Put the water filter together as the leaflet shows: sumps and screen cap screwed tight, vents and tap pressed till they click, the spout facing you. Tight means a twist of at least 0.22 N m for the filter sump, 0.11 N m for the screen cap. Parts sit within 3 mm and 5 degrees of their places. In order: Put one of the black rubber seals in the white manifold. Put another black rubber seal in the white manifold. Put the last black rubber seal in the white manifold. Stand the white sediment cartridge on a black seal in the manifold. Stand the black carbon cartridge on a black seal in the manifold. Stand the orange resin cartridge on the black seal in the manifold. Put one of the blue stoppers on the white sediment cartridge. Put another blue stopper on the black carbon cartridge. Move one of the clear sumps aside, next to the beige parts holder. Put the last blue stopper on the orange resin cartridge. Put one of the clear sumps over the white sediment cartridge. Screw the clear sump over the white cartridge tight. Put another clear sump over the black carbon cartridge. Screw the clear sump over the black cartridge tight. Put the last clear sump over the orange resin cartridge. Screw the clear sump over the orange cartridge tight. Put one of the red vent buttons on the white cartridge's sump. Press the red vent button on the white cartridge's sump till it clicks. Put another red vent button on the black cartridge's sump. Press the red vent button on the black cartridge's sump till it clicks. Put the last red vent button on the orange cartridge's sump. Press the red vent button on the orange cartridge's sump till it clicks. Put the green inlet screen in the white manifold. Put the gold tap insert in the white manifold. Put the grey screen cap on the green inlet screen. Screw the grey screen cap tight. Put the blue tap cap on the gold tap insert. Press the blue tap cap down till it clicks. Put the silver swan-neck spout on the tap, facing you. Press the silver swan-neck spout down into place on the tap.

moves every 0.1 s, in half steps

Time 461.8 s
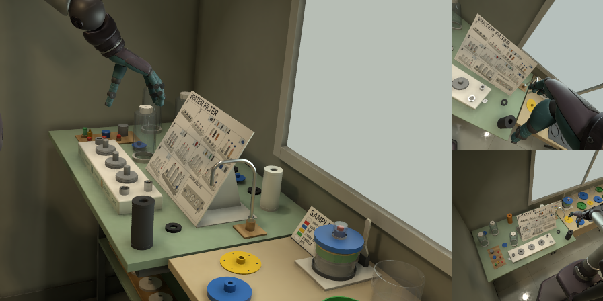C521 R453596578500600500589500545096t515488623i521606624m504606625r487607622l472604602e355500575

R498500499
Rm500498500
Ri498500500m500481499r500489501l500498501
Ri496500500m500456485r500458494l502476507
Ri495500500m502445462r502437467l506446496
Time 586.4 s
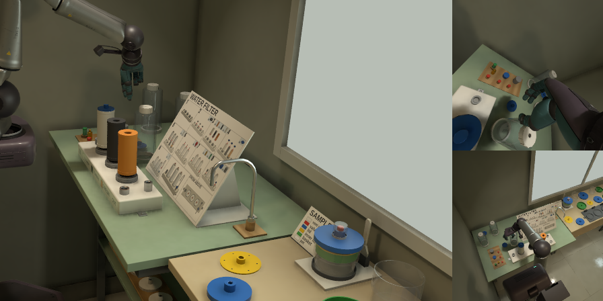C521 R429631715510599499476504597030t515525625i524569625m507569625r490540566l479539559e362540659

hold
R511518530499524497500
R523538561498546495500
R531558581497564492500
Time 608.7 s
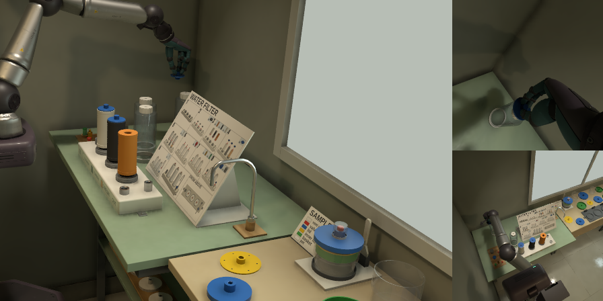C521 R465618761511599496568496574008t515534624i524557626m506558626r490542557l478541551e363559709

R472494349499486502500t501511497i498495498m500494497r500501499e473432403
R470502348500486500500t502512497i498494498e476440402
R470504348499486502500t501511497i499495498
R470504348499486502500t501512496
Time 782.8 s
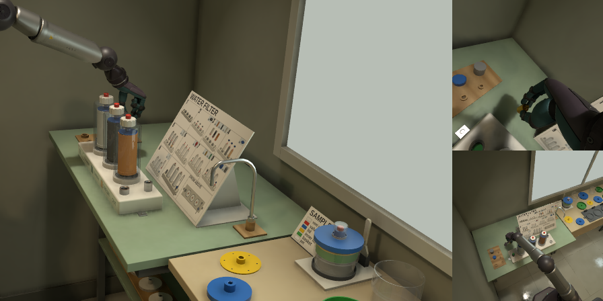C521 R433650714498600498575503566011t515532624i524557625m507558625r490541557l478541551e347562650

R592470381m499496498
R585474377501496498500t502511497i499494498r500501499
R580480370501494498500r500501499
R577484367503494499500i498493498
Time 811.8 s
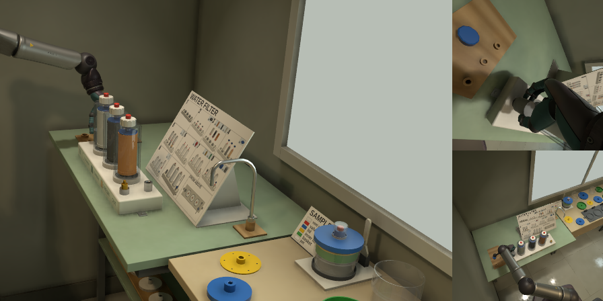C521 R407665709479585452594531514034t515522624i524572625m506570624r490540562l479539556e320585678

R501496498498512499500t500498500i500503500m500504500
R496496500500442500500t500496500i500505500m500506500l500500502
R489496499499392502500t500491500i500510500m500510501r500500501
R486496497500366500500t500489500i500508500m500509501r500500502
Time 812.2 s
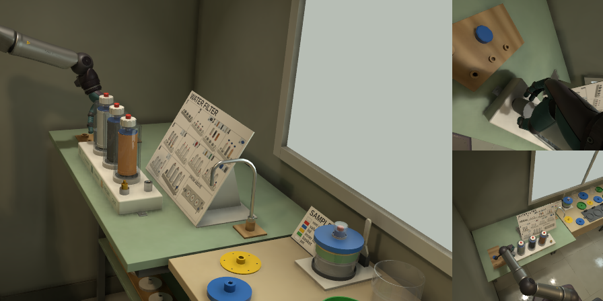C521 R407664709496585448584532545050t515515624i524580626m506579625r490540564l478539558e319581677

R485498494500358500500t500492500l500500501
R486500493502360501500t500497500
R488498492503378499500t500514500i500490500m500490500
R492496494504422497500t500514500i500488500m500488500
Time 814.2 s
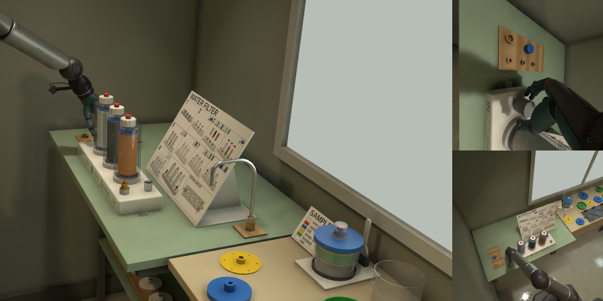C521 R406665708534585460528532590047t515516625i524578625m506577626r490540566l478539559e325562661

R497494496503474499500t500512500i500488500m500488500
R502498501500544500500t500501500i500499500m500499500e458536548
R507500504500596500500t500506499i499498500m500499499r500501499l501500499
R509498505500628500500t501513497i499494499m500496498r500500497l501500497
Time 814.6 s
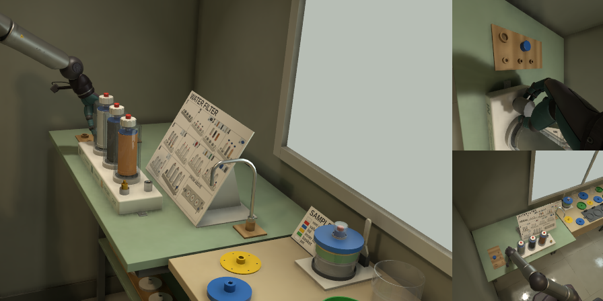C521 R406665708526585455543532584037t515521625i524574625m506572625r490540566l479539559e322565663

R513494502501640498500t502517496i499492498m500493497
R513494500501644498500r500500497l501500497
R514496498499634497500t501512498i499493499m500495499l500500499
R510496498499592497500t500503499i500498500m500499500r500500501l500500501e535578538
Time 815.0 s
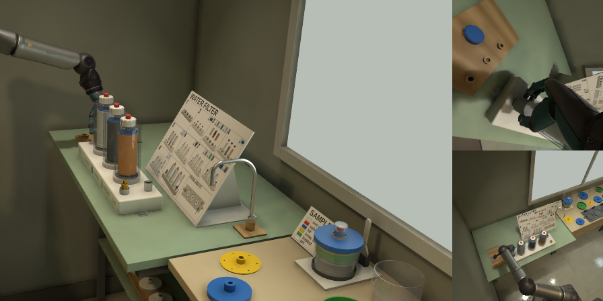C521 R407665708481585452593531518034t515522624i524572625m506569624r490540562l479539556e320584678

R503496499498536499500t500498500i500502500m500502500
R496494500500462500500t500497500i500505500m500505500
R491496500499406502500t500495500i500507500m500507500
R487496498500370500500t500489500i500509500m500511501r500500501l500500501
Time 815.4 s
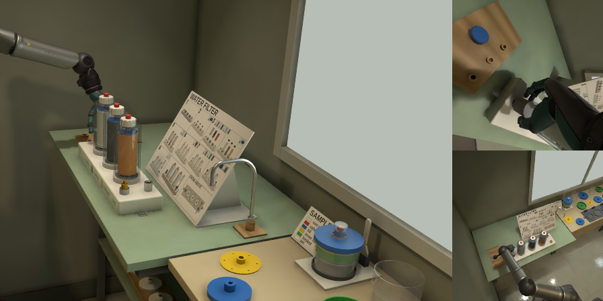C521 R407664709492585448586532539045t514517624i524578625m506576625r490540564l479539557e319583678

R485500494500360500500t500491500r500500502l500500502
R486500493501358498500t501495500
R487500491501368498500t501510500i500493500m500493500
R492496494503408499500t500514500i500488500m500488500
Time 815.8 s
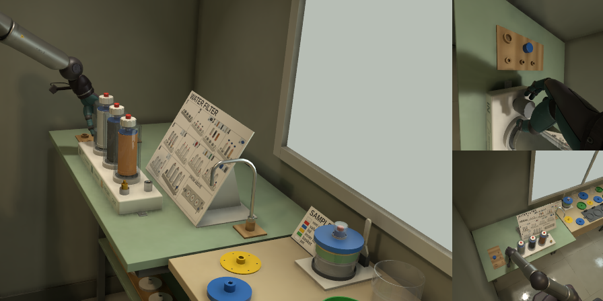C521 R406665708533585459531532590048t515516625i524579625m506578625r490540566l479539559e324564662

R496494495503454499500t500513500i500488500m500488500
Rt500501500i500499500m500499500
Rt500504499i500499500m500500499
Rt501512497i499496499m500497498r500500497l500500498
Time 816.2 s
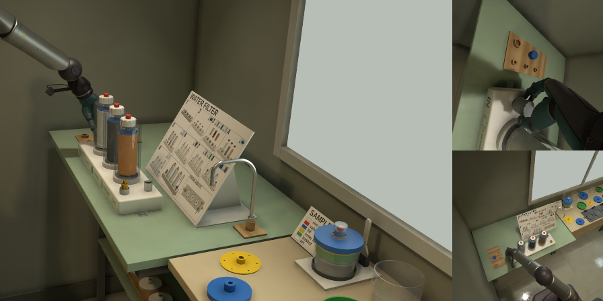C521 R406665709538585464520531593037t515521625i524573625m506572625r490540566l479539559e329559655

Rt501518496i499493499m500493498l501500497
Rr500500497
R500498500500508500500t501518496i499490498m500493499r500500497l501501497
R504498502500546500500e452536554
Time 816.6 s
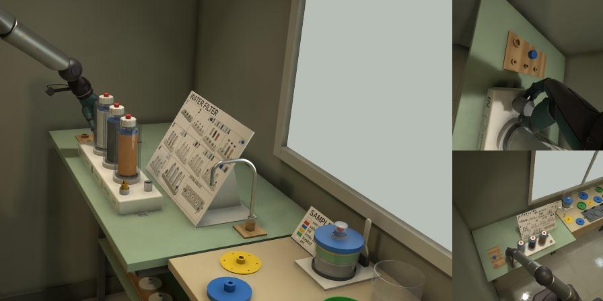C521 R406665708536585463522531592033t515523624i523572625m506569625r491540561l479540555e329559655

R507498504500590500500r500500497l500500498
R511498505498624499500r500500497l500500498
R513498502498638499500l500500498
R513498500498644499500
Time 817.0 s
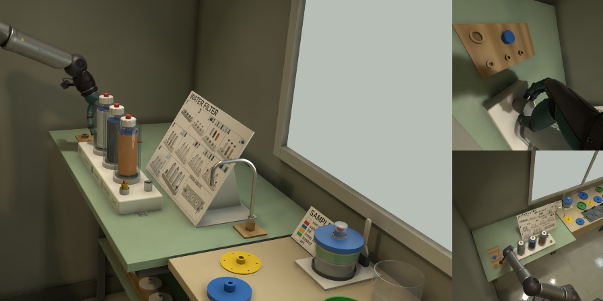C521 R407665709502586448577532556033t516522624i523572625m506569625r491540558l479540553e318574672

R513498497499640497500t500514497i500493499m500495499r500501499
R509498496497602496500t500506499i500497499m500498499
R504498497498550499500t500499500i500501500m500501500r500500501l500500501
R496496498499476502500t500498500i499504500m500503500e486490497
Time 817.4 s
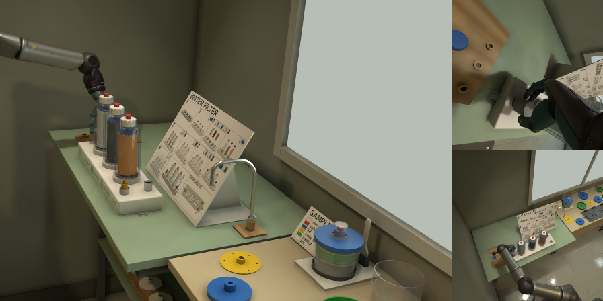C521 R407665709477585453595531509036t515520625i524573625m506570625r491540558l479540553e322588680

R491496500499414502500t501496500i500506500m500505500
R487498500500374500500t500489499i500511500m500514500r500500502l500500502
R485498494501360498500i500508500m500512500r500500504
R486500493501360498500t500494500
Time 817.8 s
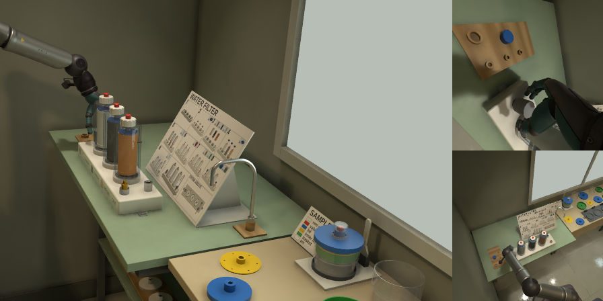C521 R406665709507585448572532562056t515511624i524582625m506582625r491540561l479540555e317575673

R487500491501364498500t500507500i500496500m500496500r499500505l500499505
R490496493501400498500t500515500i500488500m500488500
R496494495503448499500i500488500
R500496500502518501500t500510500i500489500m500489500
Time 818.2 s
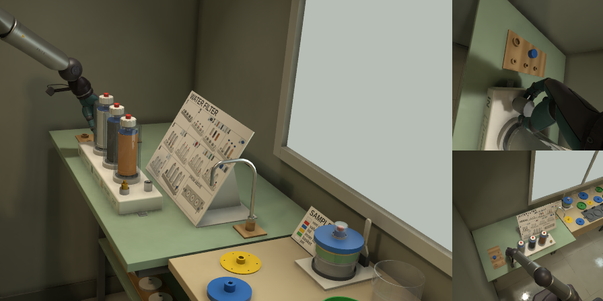C521 R406665708537585463522531592037t515521624i524573625m506572625r490540566l478539560e328560657

R505500503502578501500t500502500i500500499m500501500
R509498505500618500500t501508498i499497499m500500499r500501498l501501498
R512498504499636497500t502516496i499495499m500497498r500500497e442624609
R513496500499644497500i499494499m500495498r500500497l501500497e480632596
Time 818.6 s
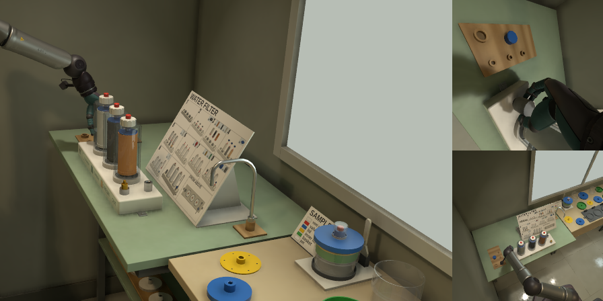C521 R406665708505585448574532559034t515523624i523573625m506571624r490540564l479540558e318573671

R513496500499644497500t502515497i499492499m500494499r500500498l500500498
R510496498499610497500t500507499i500497500m500498500r500501500l500500499
Rt500499500i500501500m500501500r500500502l500500501
R498496499498490499500t500498500i500504500m500504500
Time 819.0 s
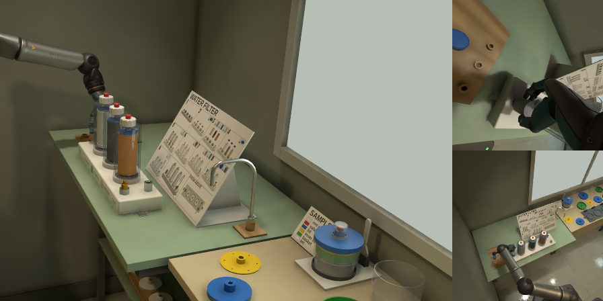C521 R407665709477586453595530509036t514521624i523573625m506571625r490540563l479540557e321589680

R493496501499426502500t500496500i500506500m500506500r500500501
R489496499499382502500t500490500i500509500m500510500r500500501l500500501
R487498495500362500500t500489500m500509501l500500502
R486500493501358498500t500493500r500500501
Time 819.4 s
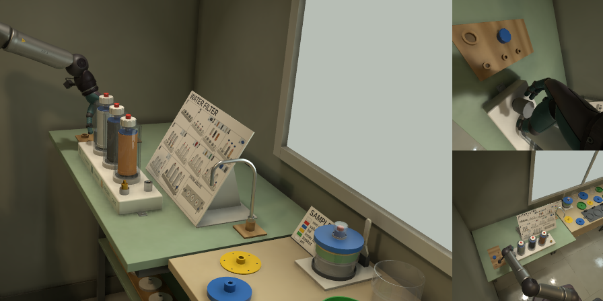C521 R407665709510585448568532566056t515511624i523582625m506582625r490540565l478539559e317576673

R485500490503360499500t501503500i500499500m500500501r500500501
R488496492503392499500t500514500i500488500m500488500e572414402
R494494495503438499500
R498496499501504498500t500512500i500488500m500488500
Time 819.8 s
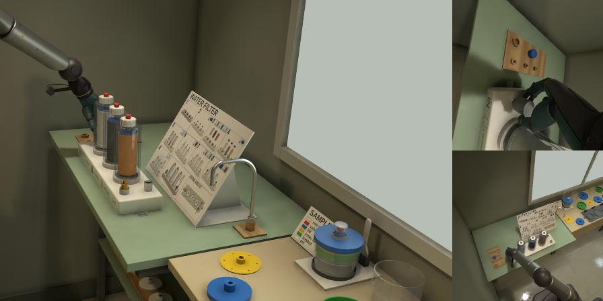C521 R406665708536585462522531592038t515521625i524573625m506573625r490540566l478539559e327560657

R505500503500566500500t501501500i500500499m500500499
R509500505500612500500t501508498i500497499m500499499r500500498l500500498
R512498504500634500500t502515496i499494499m500496498r500500497l501500497
R513496500501642498500t502517496i499493499m500494498r500500497
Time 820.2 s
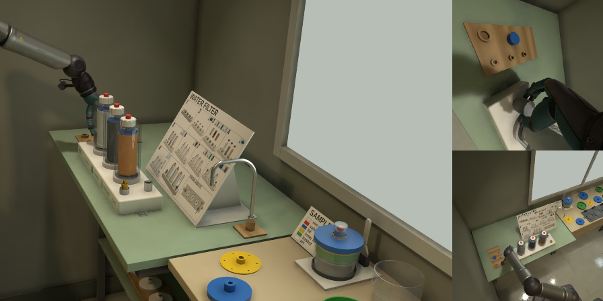C521 R406665708507585448572532562034t515522624i524572625m507570625r490540563l479539557e318572671

R514496498499646497500t502518496i499491499m499492498r500500497l501501497
R511496497499620497500t501509498i500495499m500497499r500500499l500500499
R506498496498574499500t499500500i500501500m500501500r500500502l500500501
R501496498498504499500t500498500i500503500m500504500r500500502e502512505
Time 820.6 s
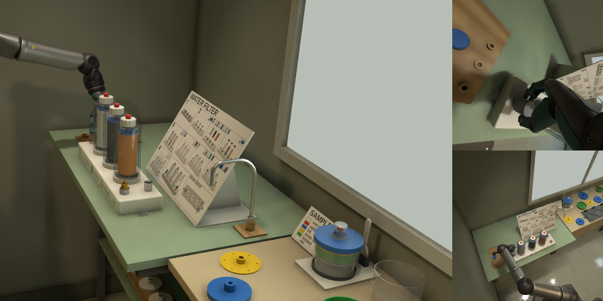C521 R407665709477586454595531510035t515521624i524572625m506570625r490540562l479540556e321588680

R493496501500436500500t500496500i500505500m500505500e470464485
R488496501500388500500t500490500i500511500m500511500r500500501l500500501
R487498495500366500500t500489500i500508500m500510501r500500502l500500502
R486500493500360500500t500493500i500505500
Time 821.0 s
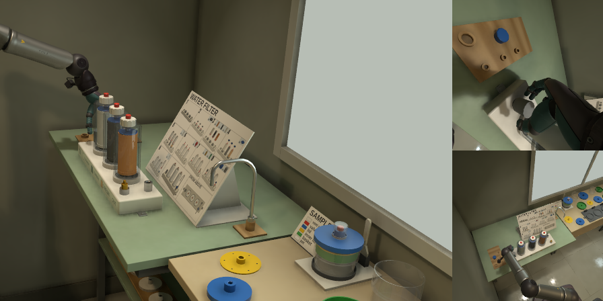C521 R406665709502585448577531555054t514512624i524582625m506580625r490540565l479540558e316578675

R487500491500360500500
R488498492501382498500t500515500i500489500m500488500r500500501
R494494495504428497500t500514500i500488500
R498496499503490499500t500513500i500488500m500487500
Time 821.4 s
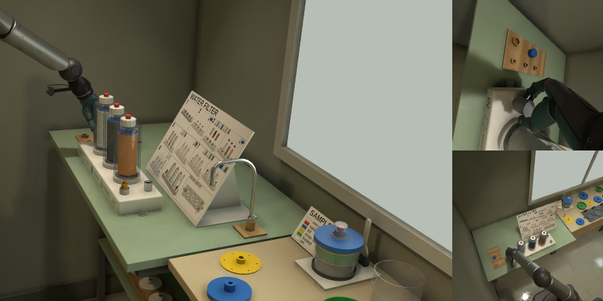C521 R406665708536585462523531592039t515520625i524574625m506573626r490540566l479540559e327560658

R504498502502556501500t501502500i500499500m500499500
R507498504500604500500t501507498i499497499m500499498r500501498l500500499
R510498503500630500500t502515496i499494498m500497497r500500497l500500497e429618612
R513496502499642497500t502517496i499493499m500494498r500500497
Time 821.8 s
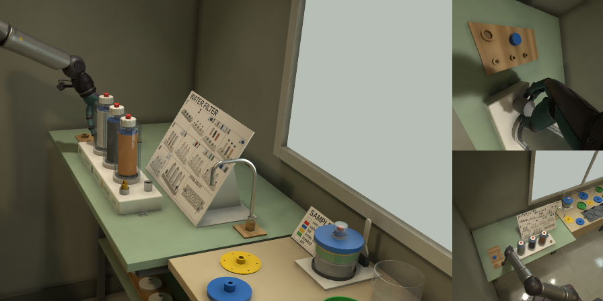C521 R406665708514585450562532572034t514522624i524573625m506570624r490540564l478540558e318571670

R513496500499644497500t502517496i499490499m500493499r500500497l501501498
R512496499499628497500t501510498i499494499m500496499r500500499l501500499
R508496497498582499500t500502500i500499500m500500499r500500501l500500501
R501496498498520499500t500499500i500503500m500503500r500500502
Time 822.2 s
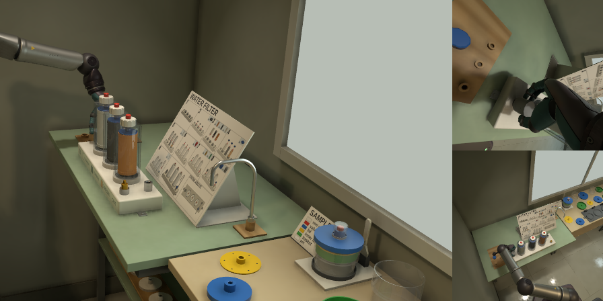C521 R407665708478585453595531511034t514521624i524572625m506569624r490540563l479540556e320589681

R495496502500448500500t500497500i500505500m500505500
R488496501500396500500t501492500i500509500m500509501l500500501
R486496497500368500500t501489500i500508500m500511501r500500501l500500501e473396439
R486498493500360500500t501492500r500500502l500500501e506384418
